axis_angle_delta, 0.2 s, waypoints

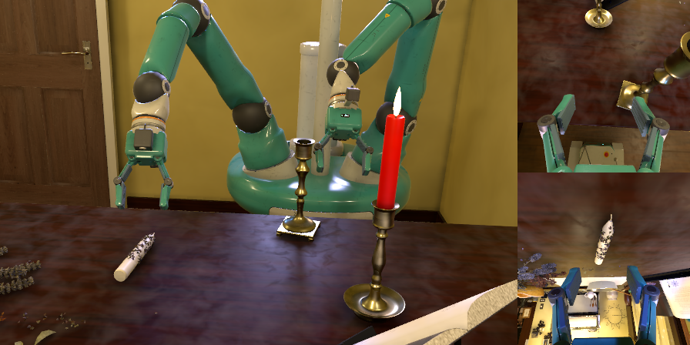R 621 -362 1050, 65 5 -76, -7 100 0, 66. L 481 14 1082, 72 -1 -69, 2 -100 4, 80. Camera 1517 -113 1450, -94 -4 -35, -5 100 3

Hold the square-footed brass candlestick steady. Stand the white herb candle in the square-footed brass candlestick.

right position: 0.0 0.0 0.0
left position: -0.8 -4.6 0.7; rotation: 0.05 -0.37 -0.93 11.9
